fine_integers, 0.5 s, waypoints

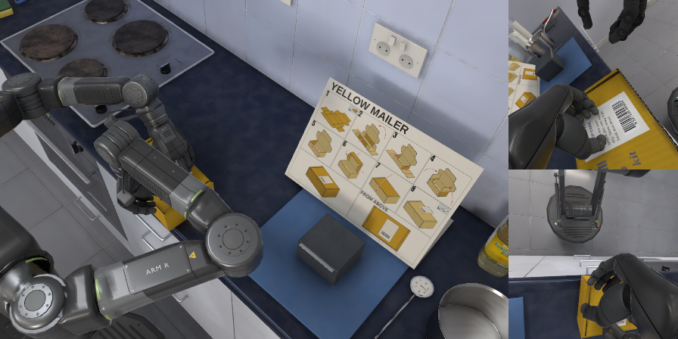R 329 -128 171, 52 -36 -77, -56 53 -63, 30, tips 15 24 124, 21 70 125, 4 70 125, -12 71 122, -27 72 109. L 450 -35 96, -3 1 -100, 14 99 0, 36, tips 15 -22 124, 21 -72 125, 2 -74 126, -12 -72 122, -27 -73 109. Base. Camera -13 -681 1108, 47 38 -80, 63 -78 1
32909,-12827,17124,-10971,24392,-8209,3050,1453,2420,12449,2124,6956,12531,438,6984,12504,-1230,7064,12153,-2704,7217,10871,44964,-3465,9563,-2182,-31031,-59,3574,1490,-2230,12394,2115,-7159,12526,238,-7448,12610,-1228,-7188,12157,-2704,-7349,10898,0,0,0

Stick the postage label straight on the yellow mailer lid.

33748,-20405,19170,-7964,27679,-7095,3076,1465,2493,12444,2121,6961,12529,436,6966,12497,-1227,7094,12149,-2703,7171,10967,39280,-2373,8766,-1629,-31026,-306,3815,1514,-2255,12474,2113,-7177,12529,432,-7648,12738,-1227,-7252,12155,-2710,-7363,10898,-19,-37,-1
